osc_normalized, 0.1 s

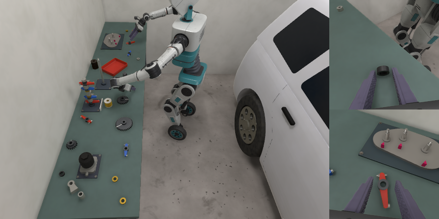R 678 -211 68, 52 38 -77, 59 -81 0, 51. L 349 426 20, -8 -70 -71, -99 12 0, 38. Base. Camera -294 1504 1129, 21 -64 -74, -93 -35 4

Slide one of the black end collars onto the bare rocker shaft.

[0.000, 0.000, 0.000, 0.000, 0.000, 0.000, 0.20, -0.002, -0.006, 0.002, 0.092, -0.004, 0.000, 0.41, 0.000, 0.000, 0.000]
